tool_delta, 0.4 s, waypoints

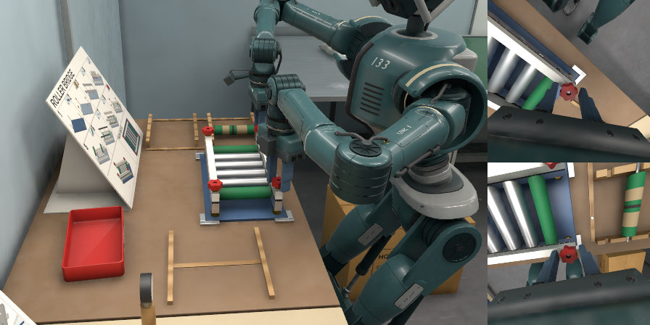R 59 558 1297, 0 100 0, -19 0 98, 39. L 91 558 1008, 0 100 0, 55 0 -83, 39. Base. Camera 647, 1 45 89, 100 -3 0

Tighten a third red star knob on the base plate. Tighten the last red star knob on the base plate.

R500500502500500436489 L501500500500501436488 B500500500
